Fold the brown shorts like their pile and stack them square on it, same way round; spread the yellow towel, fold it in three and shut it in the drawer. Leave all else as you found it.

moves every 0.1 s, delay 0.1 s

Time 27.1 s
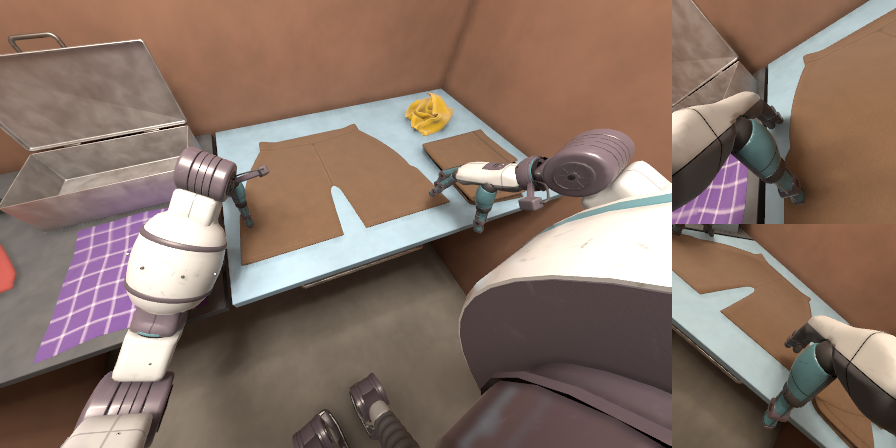C556 R579621340500600500448500585119t521486652i530630654m506630655e660593230 L431635353500600500552500415119t521514652i530370654m506370654e407636237 E468556

hold
R499498502t500502501i500499501m500499500 L500496500500501500500t500498501i500502501m500501500
R498494506500499500500t500506502i500496501m500498500 L499489501500502500500t500494502i500504501m500502500
R495489511500497500500t500503501i500497501m500497500 L498480503500504500500t500497501i500503501m500503500
R492484515500496500500t500507502i500498501m500498500 L498473504500506500500t500498500m500501500
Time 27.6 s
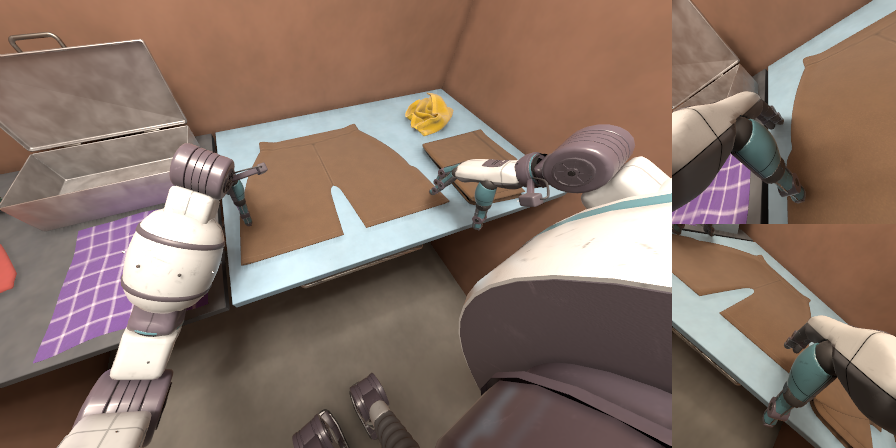C556 R579620342500600500447500585117t521490653i530625655m506629654e661593232 L431632353500600500550500413118t522510653i530374655m506371654e406635238 E468556

R489483518500495500500t500516503i500494501m500496500 L498471506500509500500t500497500i500503500m500503500
R487484518500493500500t500502500i500500499m500497500 L497472508500511500500t500497500i500504500m500505500
R485487517500490500500t500499499i500499499m500495500 L497476509500512500500t500495500i500503500m500505500
R483488515500487500500t500496498i500500499m500495500 L497479510500513500500t500495500i500504500m500505500
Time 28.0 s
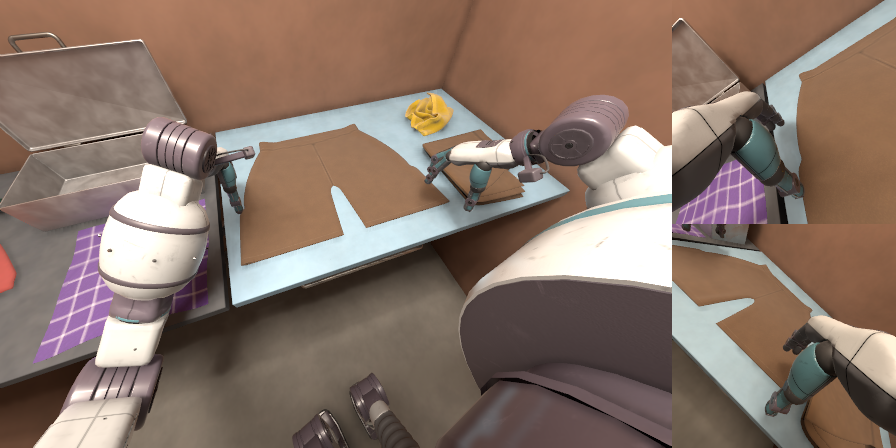C556 R574613349500600500440500580104t521499655i530621655m506625654e663589245 L430620356500600500538500407110t522507653i530378655m506376654e403630243 E468556

R479490512500486500500t500501499i500496500m500492500 L498482512500514500500t500495500i500504500m500505500
R476490511500486500500t500503500i500495500m500495500 L499484513500514499500t500495500i500504500m500505500
R473491509500486501500t500506500i500493500m500493500 L499485514500514499500t500495500i500505500m500507500
R470492508500486501500t500504500i500496500m500495500 L499486516500514499500t500495500
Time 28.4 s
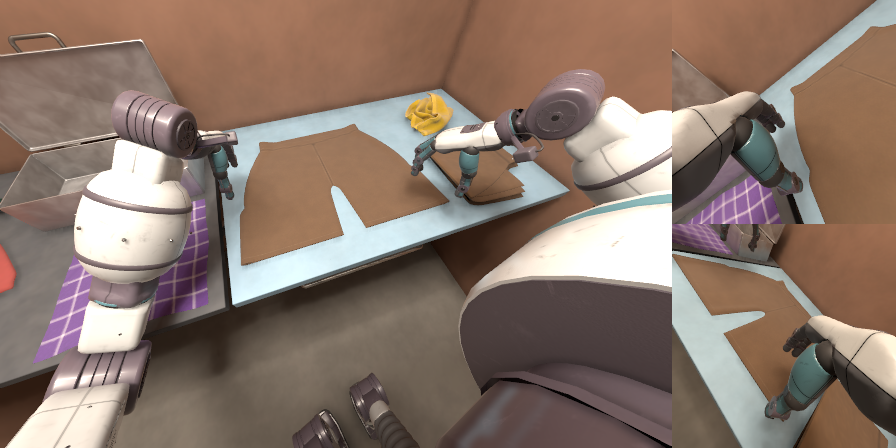C556 R565608354501600500425501566099t521498654i530617655m506618654e664583261 L430613361500600499518500402098t522500653i530382655m506382654e399624248 E468556

R467493505500487500500t500507500i500495500m500492500 L500486517501514500500t500495500i500506500m500507500
R464493504500487500500t500508500i500496500 L501488518501514500500t500495500i500508500m500505500
R462494501500486501500t500510500i500493500m500493500e496473541 L501490519500514500500t500493500i500510500m500507500
R459494500501486501500t500509500i500492500m500495500 L501491521500514499500t500495500i500510500m500505500
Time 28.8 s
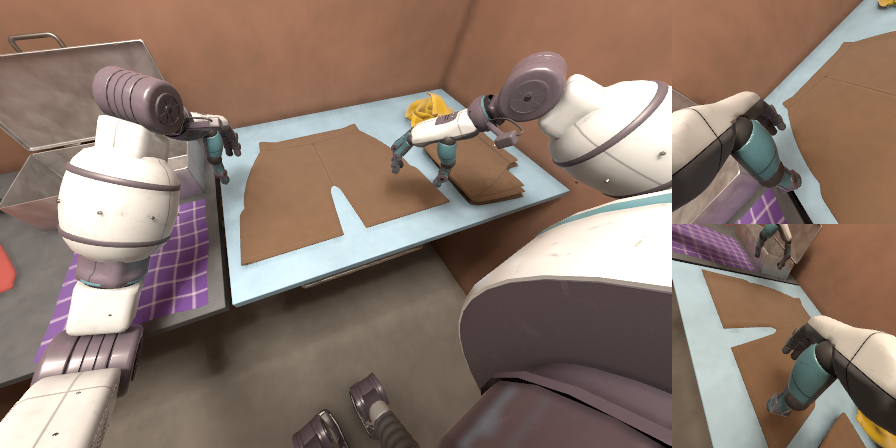C556 R550606356501600500413501550083t521507654i530611655m506609654e663575278 L430607368499600500498500400084t522494653i530391655m506389654e397619254 E468556

R456495497500486501500t500509500i500490500m500493500 L503492523500514499500t500494500i500510500m500507500
R454496495500486501500t500507500i500490500 L503493524501514499500t500492500i500504500m500508500e494479515
R455498493500487500500t500508500i500491500m500493500 L503496523501513500500t500490500i500504500m500510500e492478513
R458498492500489500500t500502500i500496500 L501497521501512500500t500491500i500505500m500505500e492478512
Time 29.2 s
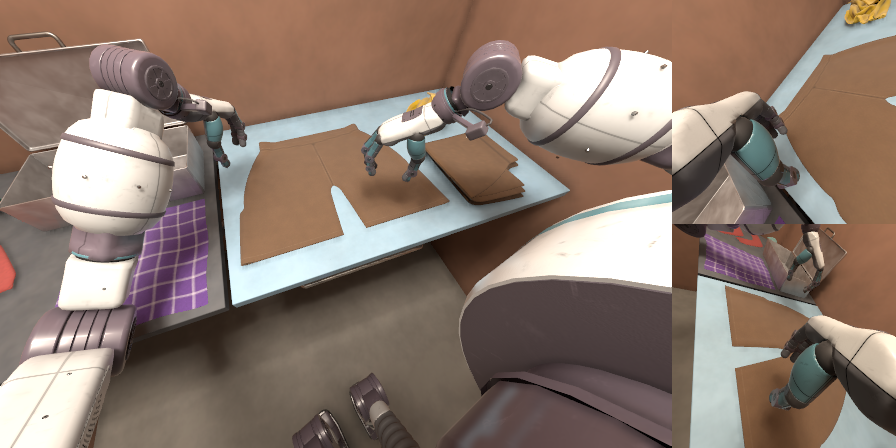C556 R530604354501600500404501529061t521518654i530598655m506601654e657556302 L431604379500600500475499403063t522484653i530401655m506400654e395608262 E468556

R465499492500491501500t500502500i500495500m500495500 L502498517500509499500t500497500m500505500e495483510
R474499493500493502500t500502500m500495500 L501498513501506499500t499497500i500505500m500505500
R485500496500496501500t500503500m500495500 L502500507501504500500t500501500i500501500m499500500
R494499498t500508499i500494499 L501500503t500491499i500507499m500502499
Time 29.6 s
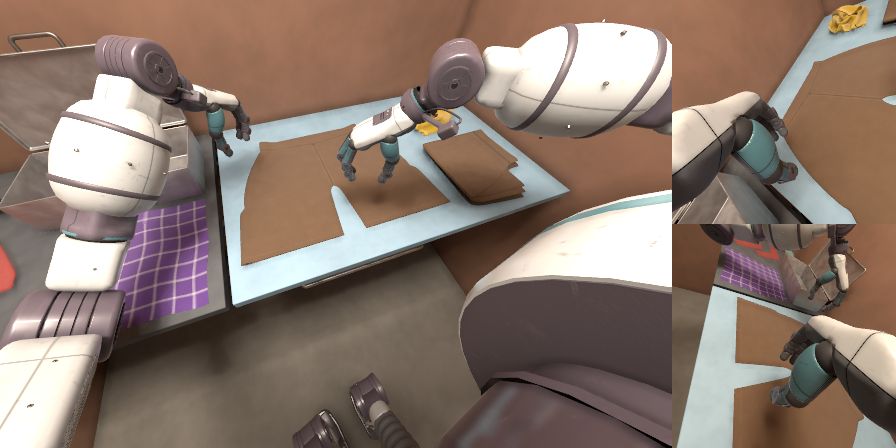C556 R519603352501600500402501519054t521520654i530593655m506595654e653545312 L432603385500600500465500406053t521479653i530406655m506405654e394604266 E468556

Rt501517497i500489498m500495499 Lt500499500i500501500m500501500
Rt500501500i500499500m500499500 Lt500497500i500502500
Rt500495500i500505500m500501500 Lt500502500i500497500
Rt499491501i500507501 L500500500t500501500m500501500
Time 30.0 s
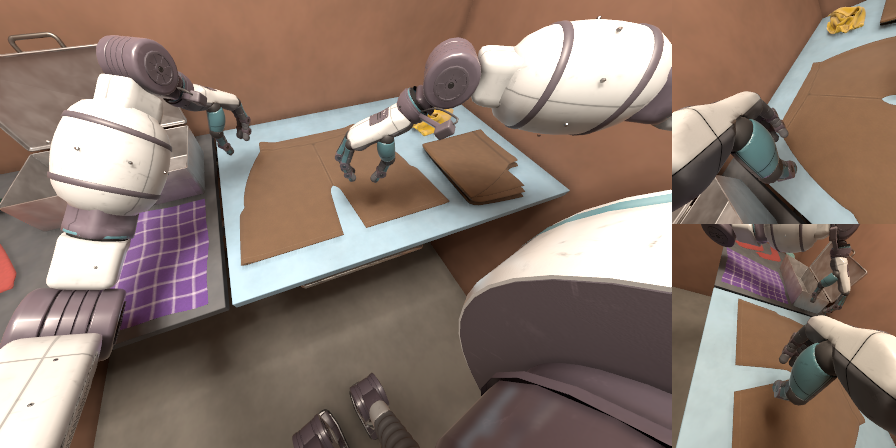C556 R518603352501600500402500519040t522530653i530587654m506592654e651544314 L432603385500600500465500406048t522476653i530409655m506406654e394603266 E468556

Rm500501500
hold
R501501501
hold
R502501501
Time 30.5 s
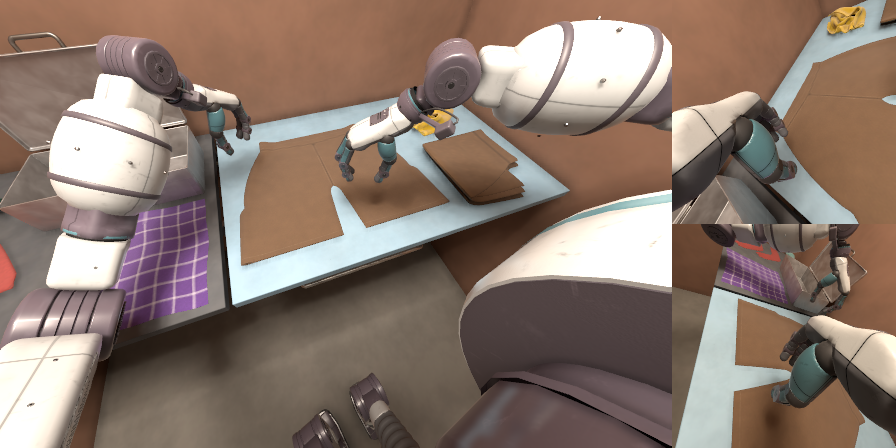C556 R518603352500600500402500519050t521523653i530593655m506593654e651544314 L432603385500600500465500406050t521477653i530407655m506407654e394603266 E468556

R502500500499501501500
R502500500
R502501501500501500500
hold
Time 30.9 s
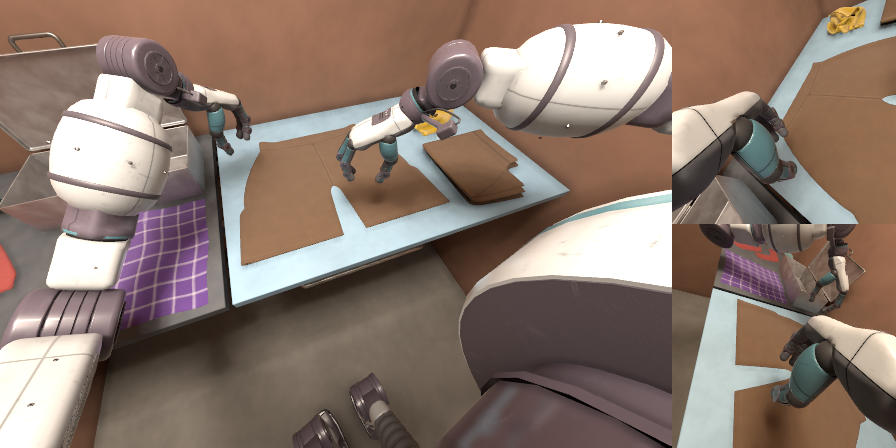C556 R519604352499600499402500520050t521523653i530593655m506593654e652545313 L432603385500600500465500406050t521477653i530407655m506407654e394603266 E468556

R501501501500501500500e501505497
R501501501e503508496
R502501501499501501500e501508497
Re500507498
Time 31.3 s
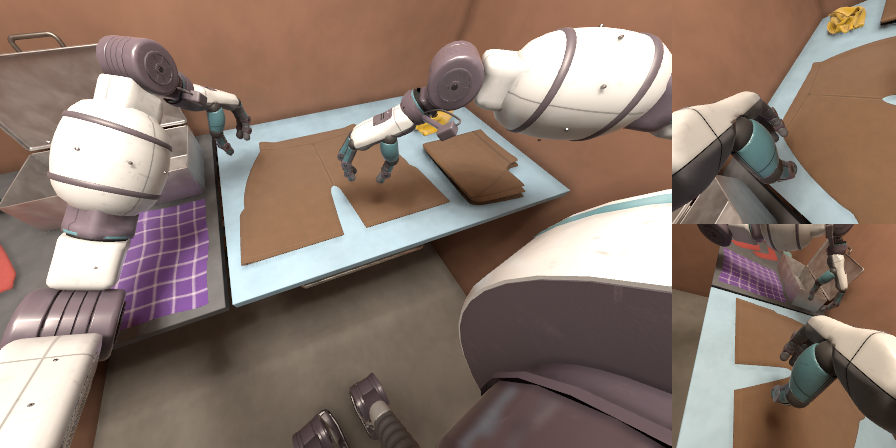C556 R519604352499600500402500521050t521523653i530593655m506593654e653547312 L432603385500600500465500406050t521477653i530407655m506407654e395603266 E468556

R501502500499501500500
R500502500500501501500
R500502500500501501500e501509497
R500502500499501501500e500512498
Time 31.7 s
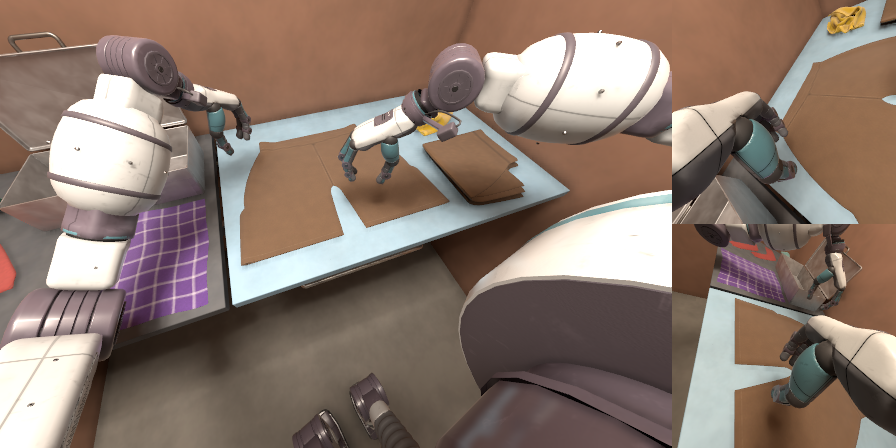C556 R520605352498600499403499522050t521523653i530593655m506593654e653549311 L432603385500600500465500406050t521477653i530407655m506407654e395603266 E468556

R499502500e500511499
R498502500e499511500
R497502499499500501500e499510500
R496502499e498511501
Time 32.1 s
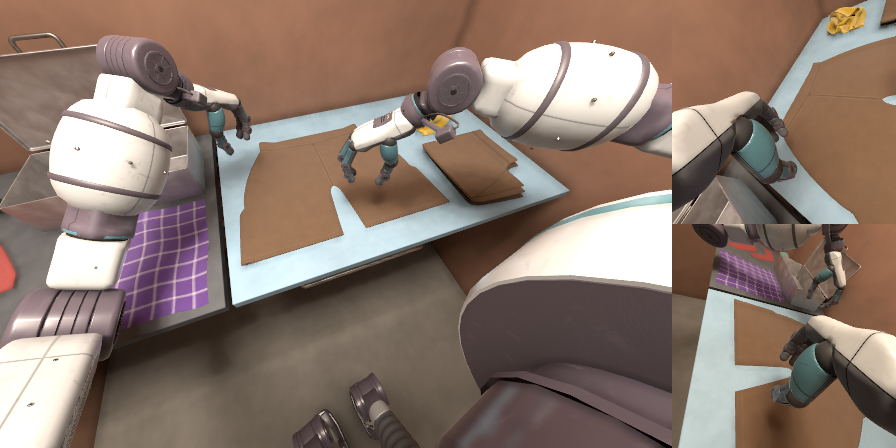C556 R519606352497600498403498523050t521523653i530593655m506593654e653554311 L432603385500600500465500406050t521477653i530407655m506407654e394603266 E468556

R496503498499500501500e499512500
R494501499499500502500e497512501
R494503498e496513502
R493502498499499501500e494514504
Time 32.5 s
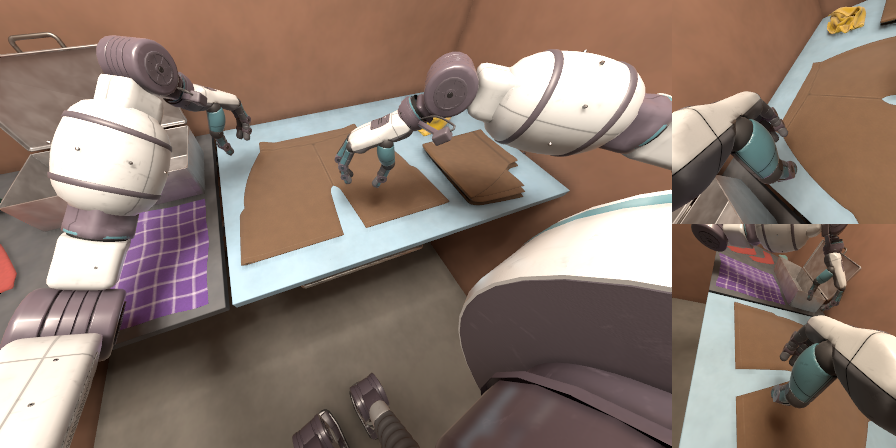C556 R517607352495600496403496523050t521523653i530593655m506593654e651560312 L432603385500600500465500406050t521477653i530407655m506407654e394603266 E468556

R491502497499499501500e494513505
R490501497499499501500e495512505
R490501497499499501500e493511506
R489501497499498502500e492512506
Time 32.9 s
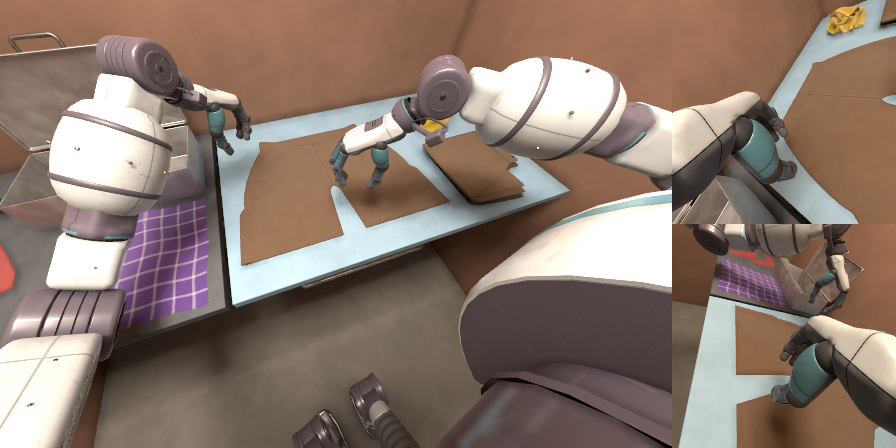C556 R513607350494600494403496522050t521523653i530593655m506593654e649564313 L432603385500600500465500406050t521477653i530407655m506407654e394603266 E468556

R488501496e491512507
R487501496500498501500e491511508
R486501496500497501500e490510509
R486500496499497501500e490508510
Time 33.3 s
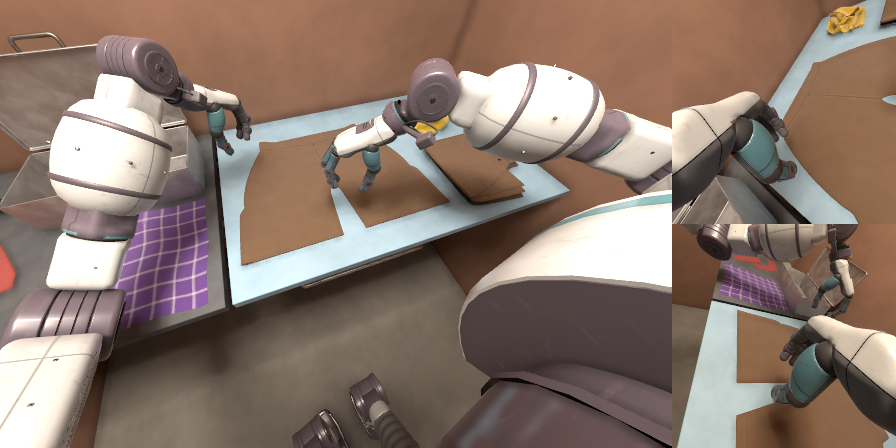C556 R508608349493600494402494519050t521523653i530593655m506593654e646569316 L432603385500600500465500406050t521477653i530407655m506407654e394603266 E468556

R486500495499497501500e489508510
R486499495500497501500e489507510
R486498495500497500500e489506511
R486499495500497500500e488505512
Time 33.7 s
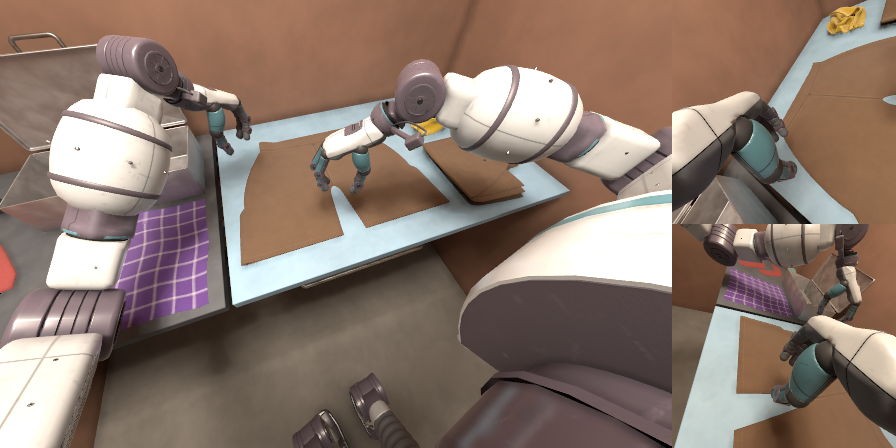C556 R502607347492599493401493515050t521523653i530593655m506593654e641572321 L432603385500600500465500406050t521477653i530407655m506407654e394603266 E468556

R485499495501497500500e487504512
R485498495501497500500e487503512
R486497495500496500500e487501512
R486498494500496500500e488501512
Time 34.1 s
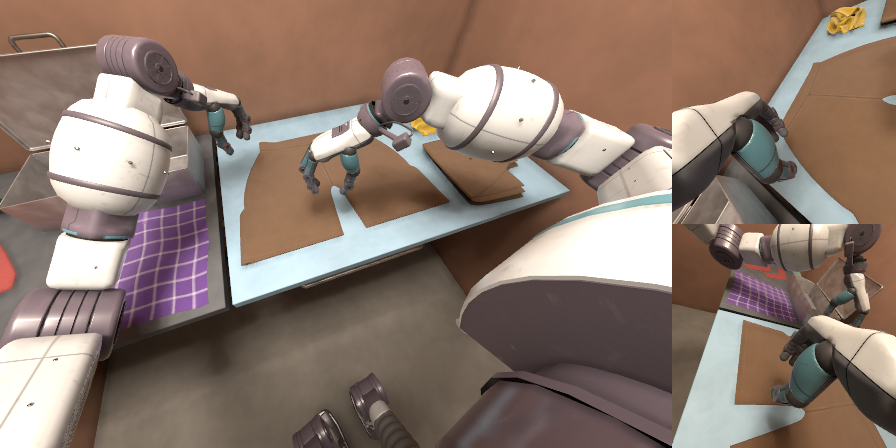C556 R496607345493600493401494510050t521523653i530593655m506593654e636574326 L432603385500600500465500406050t521477653i530407655m506407654e394603266 E468556

R487498495501497500500e488501511
R487498495501497499500e488499512
R488497495501496499500e488498512
R488497495501496499500e488497512
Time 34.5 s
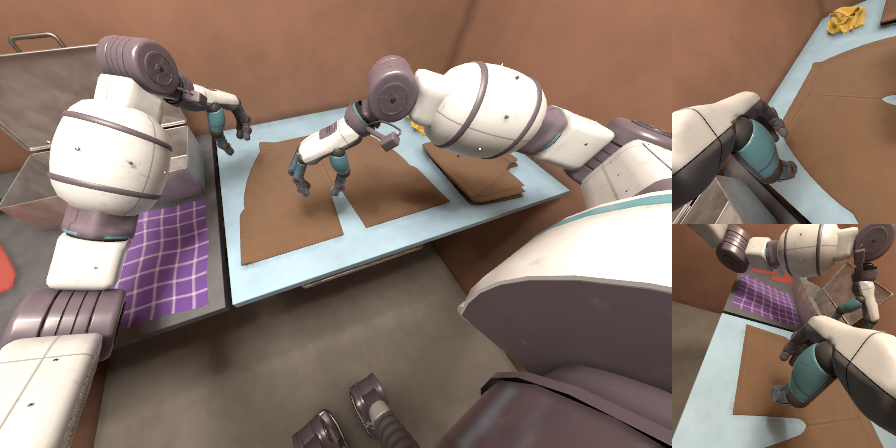C556 R490606343494600494400495505050t521523653i530593655m506593654e630575331 L432603385500600500465500406050t521477653i530407655m506407654e394604266 E468556

R489498496501497499500e489497511
R490498496502497499500e490496510
R491498496e491498508
R492498496501497499500e492497508
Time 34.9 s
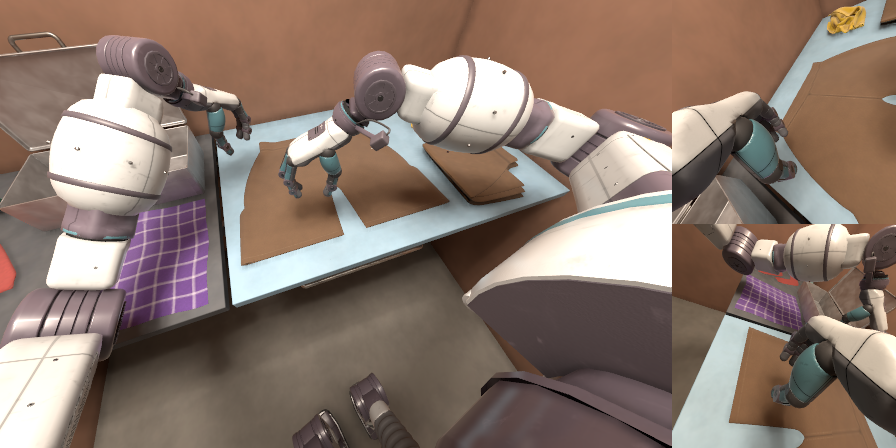C556 R486605341496600496400496500050t521523653i530593655m506593654e625573336 L432603385500600500465500406050t521477653i530407655m506407654e395603266 E468556

R492498497501497499500e491494509
R493498497502497499500e492495508
R493498497e492496507
R494498497501498499500e494497506
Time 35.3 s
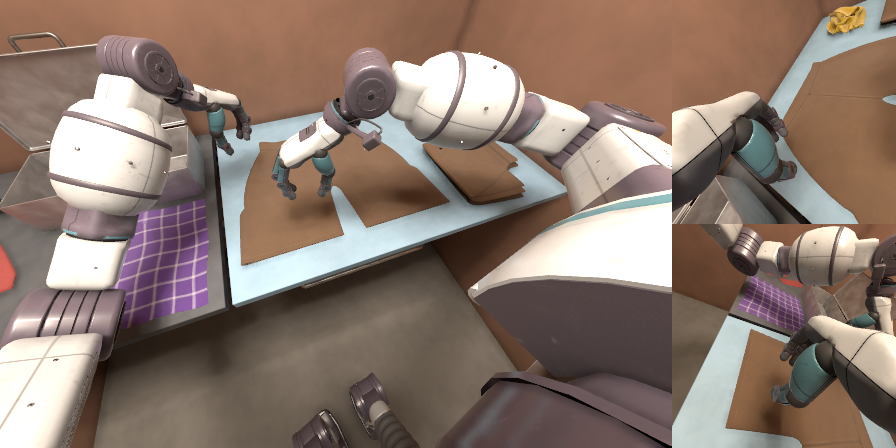C556 R483604339498600498400498496050t521523653i530593655m506593654e621571340 L432603385500600500465500406050t521477653i530407655m506407654e395603266 E468556

R495498498501498499500e493496506
R496498498e494497504
R496500498501499499500e496498504
R497499499e496496504
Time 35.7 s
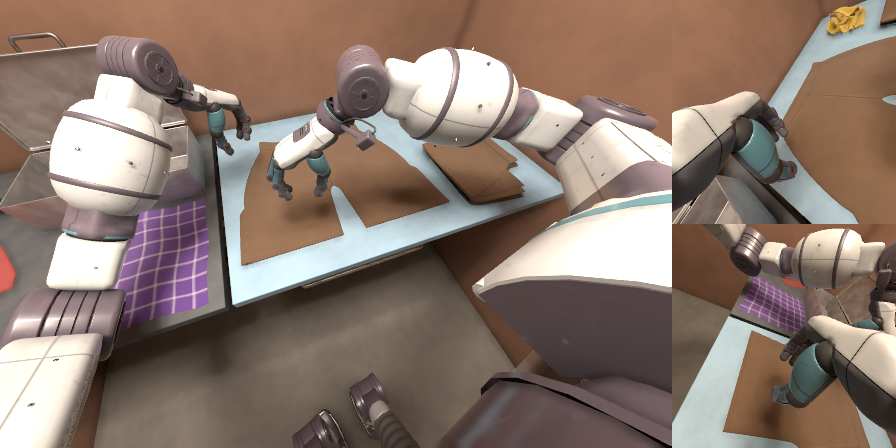C556 R481604339499600499400499494050t521523653i530593655m506593654e619570342 L432603385500600500465500406050t521477653i530407655m506407654e395604266 E468556

R498499499501499499500e497495504
hold
R499499499500499500500
hold
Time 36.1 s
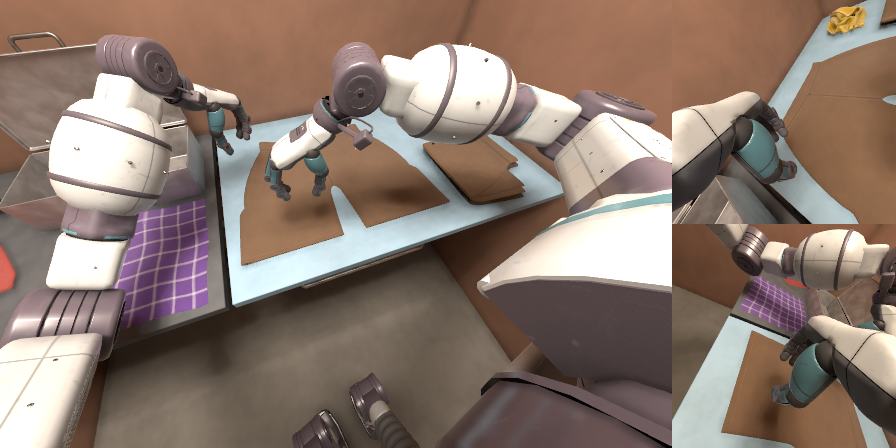C556 R480603338500600500400500493050t521523653i530593655m506593654e617568343 L432603385500600500465500406050t521477653i530407655m506407654e395603266 E468556

R499500500
hold
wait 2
Le493493498
Le481482496
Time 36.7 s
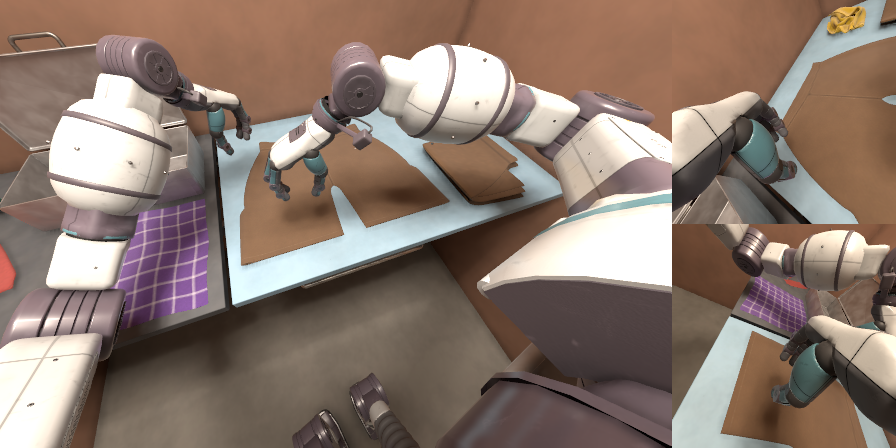C556 R480603338500600500400500492050t521523653i530593655m506593654e617569343 L432603385500600500465500406050t521477653i530407655m506407654e394603266 E468556

L499499500e473474494
Le472471494
Le473468494
L500499500e475467494
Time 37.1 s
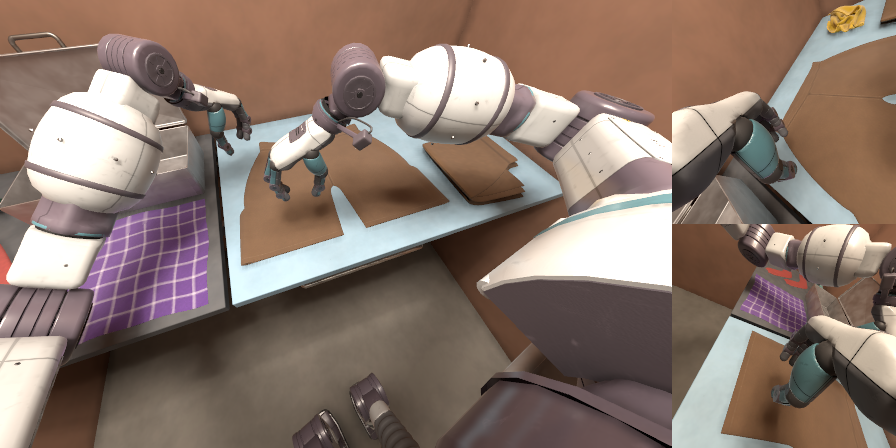C556 R480603338500600500400500492050t521523653i530593655m506593654e617569343 L432603385499600500465500406050t521477653i530407655m506407654e385594264 E468556

Le477466494
Le479466495
Le481465496
Le484468497
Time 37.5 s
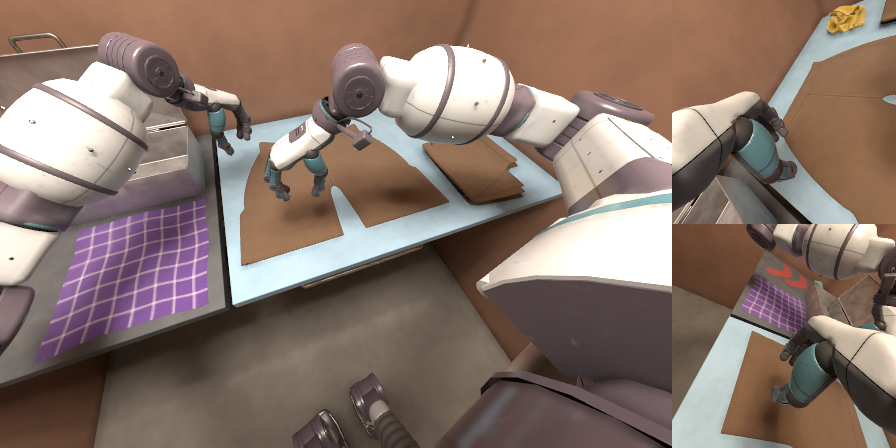C556 R480604338500600500400500492050t521523653i530593655m506593654e617569343 L432604385499600500465500406050t521477653i530407655m506407654e376580262 E468556

hold
hold
hold
hold
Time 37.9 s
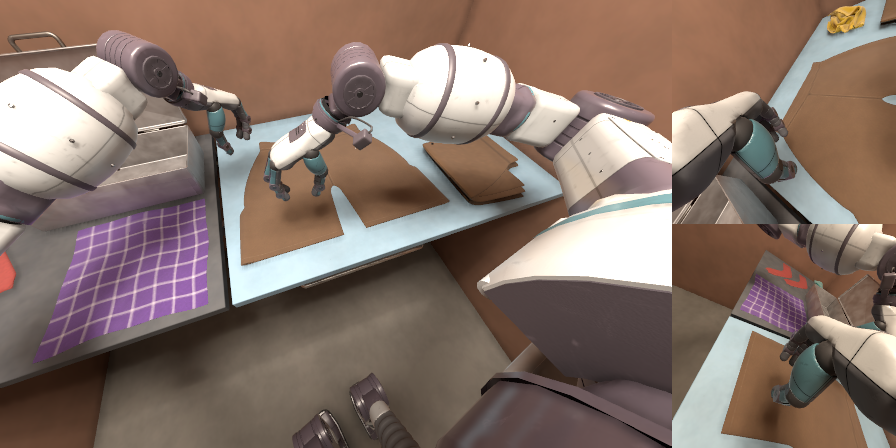C556 R480603338500600500400500492050t521523653i530593655m506593654e617569343 L432603385500600500465500406050t521477653i530407655m506407654e372572261 E468556

L499500500
R498500499 L497500499 B500500498
R496500499500499500500 L495500497500499500500 B500500496
R495500498 L493500496 B501500495
R493500497500498500500 L491500495500499500500 B501499493
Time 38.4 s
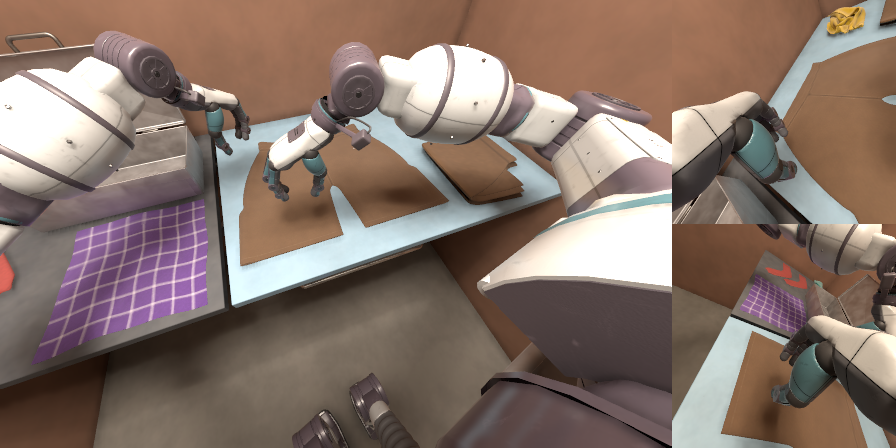C556 R479603338500600500400500492050t521523653i530593655m506593654e616569344 L431603384500600500465500406050t521477653i530407655m506407654e371572261 E468556

R491500496 L488500494500498500500e493497491 B501499491
R490500496500498500500 L487500492500498500500e492497489 B501499490
R489500495500498500500 L486499491500498500500e491498488 B501499488
R487500494500497500500 L483500489500497500500 B501499487
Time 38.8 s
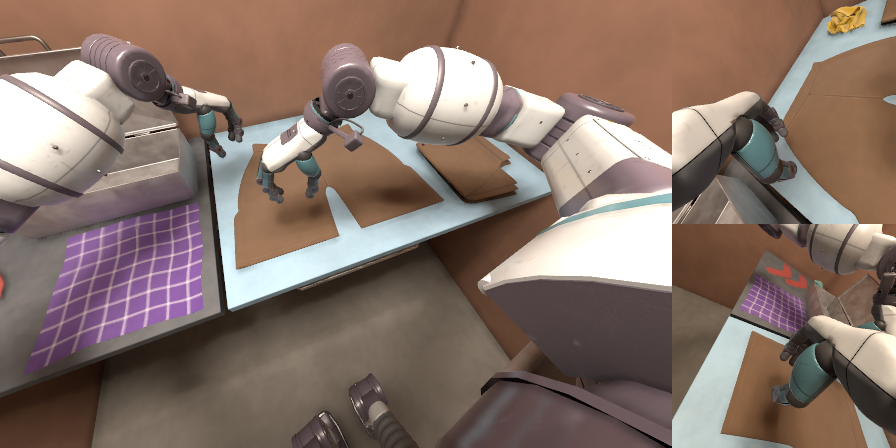C556 R476603337500600500401500490050t521523653i530593655m506593654e612571345 L426603382500600500468500405050t521477653i530407655m506407654e368572257 E468556

R487500494500497500500 L481500488500497500500 B501499485
R485500493500497500500 L480499487500497500500 B502499484
R484501492500496500500 L479501485500496500500 B502499482
R482500491500496500500 L477501485500496500500 B502499481
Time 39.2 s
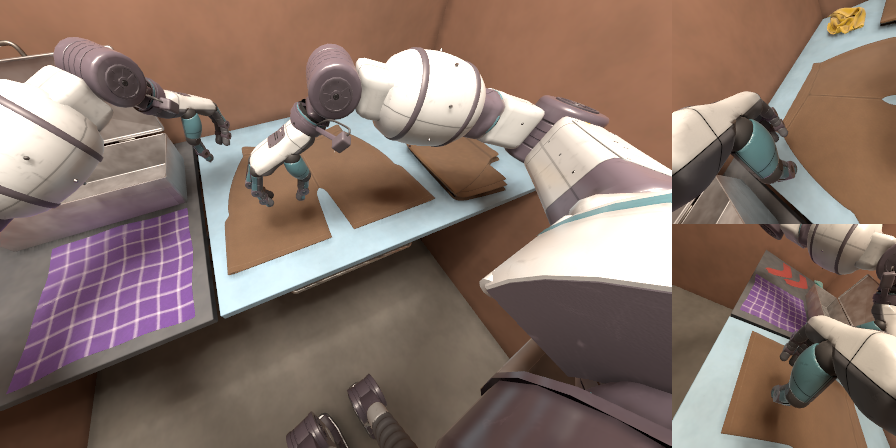C556 R470603334500600500401500485050t521523653i530593655m506593654e606574348 L419603377500600500471500404050t521477653i530407655m506407654e364572251 E468556

R482500491500496500500 L476501483499496500500 B502499480
R481500489500496500500 L475500481499496500500e487497477 B502499479
R480500489500496500500 L474499480500496500500e487496475 B502498478
R480500488500495500500 L473499480500495500500e488497474 B502498477
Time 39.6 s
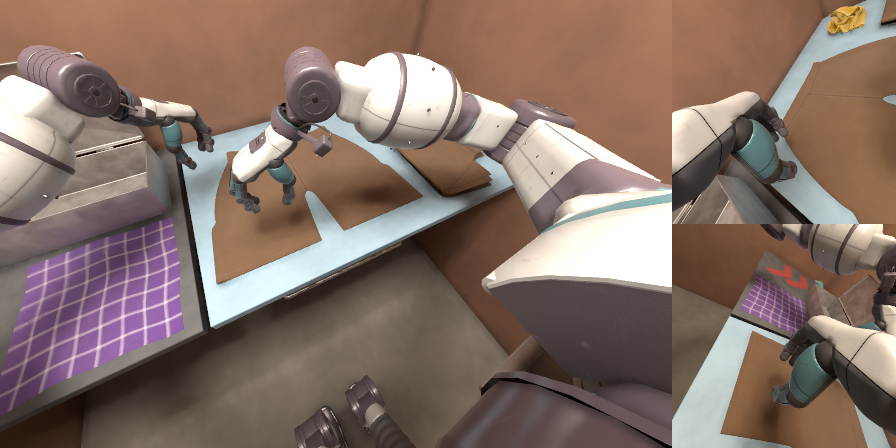C556 R463603330500600500402500479050t521523653i530593655m506593654e596577352 L409603370500600500477500403050t521477653i530407655m506407654e359572241 E468556

R480500488500495500500 L473500479500495500500e488498473 B502498476
R480500486500495500500 L474501477500495500500 B502499476
R479499486500495500500 L473501476500495500500 B502499475
R478499485501495500500e473502506 L472499475500495500500 B503498475
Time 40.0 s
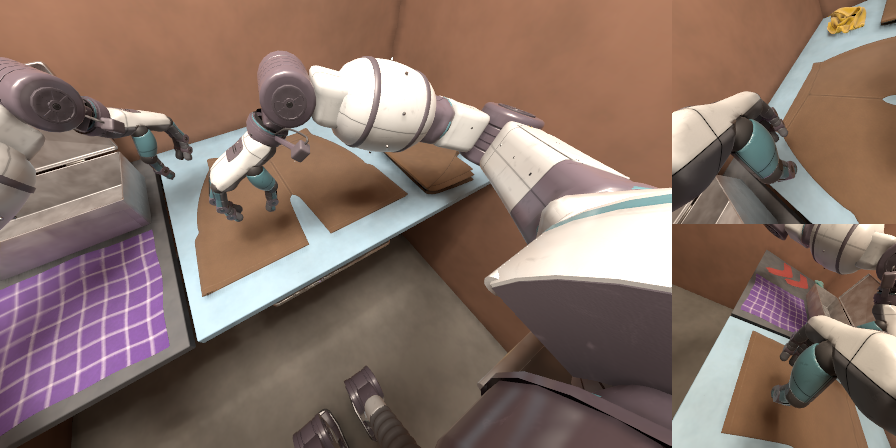C556 R454603325500600499404500473050t521523653i530593655m506593654e585579354 L397603361500600500484500401050t521477653i530407655m506407654e354571230 E468556

R479501485500495500500e473502505 L473500474499495499500 B503498475
R480500485500495500500 L474499475499495499500 B502498475
R480500485500495500500 L474501474500495500500 B502498474
R480499483500495501500 L474500473500495500500 B502498474
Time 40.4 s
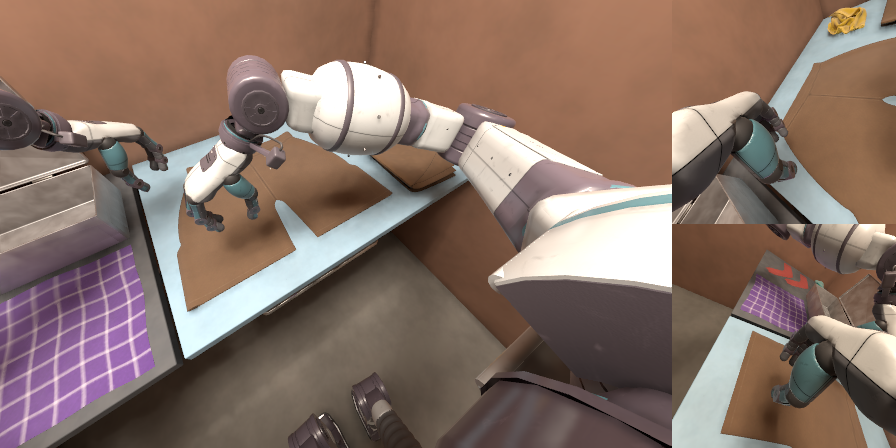C556 R445603319501600500406500466050t521523653i530593655m506593654e573581357 L386603350501600500492500400050t521477653i530407655m506407654e350570217 E468556

R480500483500495501500 L475500472500495500500 B503499475
R481501484500495500500 L476500473500495500500e494492469 B503499475
R481500484500495500500 L477500474500495500500 B502498476
R482500484500496500500 L478501474499496500500 B502498476
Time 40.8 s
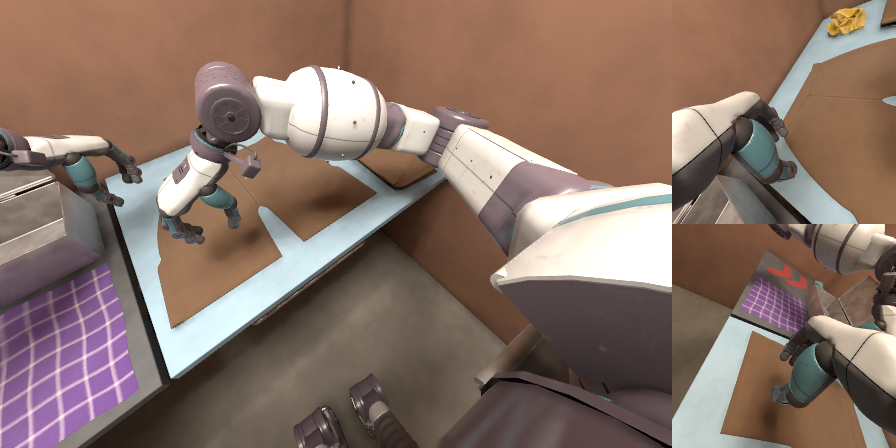C556 R437603312500600500409500459050t521523653i530593655m506593654e562583358 L376603339500600501499501400050t521477653i530407655m506407654e347568204 E468556

R484500484500496500500 L480500474499496500500 B502499477
R485500484500496500500 L481499474500496500500 B502499478
R485500484500495500500 L481500475500496500500 B502498479
R486500485500496500500 L483500476500496500500 B502498480
